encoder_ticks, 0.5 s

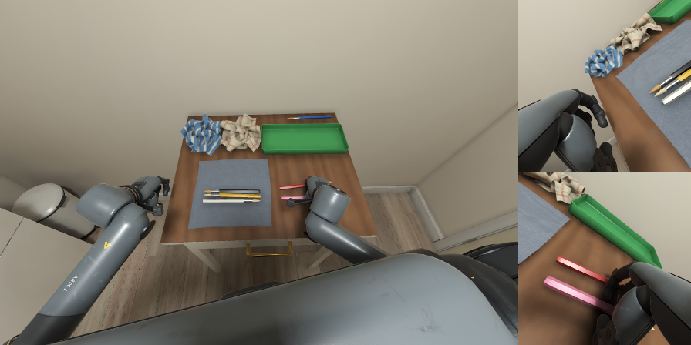R joints -21 41 -33 126 -15 -70 71, 391 -251 799, 0 -1 -100, 92 -38 0, 11, tips 18 27 107, 26 65 109, 6 44 75, -13 41 66. L joints -9 42 -26 129 13 -66 33, 456 210 861, 0 1 -100, -98 18 0, 12, tips 18 -27 107, 26 -66 109, 6 -44 75, -13 -40 66. Torso joints 696. Base. Head -13 56. Camera 118 -16 1438, 54 -12 -83, -22 -98 0
1813,2517,1670,3481,1878,1256,2853,11,18,27,107,26,65,109,6,44,75,-13,41,66,1947,2530,1749,3519,2196,1297,2425,12,18,-27,107,26,-66,109,6,-44,75,-13,-40,66,696,0,0,2048,1902,2690

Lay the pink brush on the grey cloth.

1813,2516,1668,3478,1878,1257,2853,1,18,32,108,25,56,109,6,44,75,-13,41,66,1948,2529,1749,3519,2196,1296,2425,12,18,-27,107,26,-66,109,6,-44,75,-13,-40,66,696,0,0,2048,1902,2690
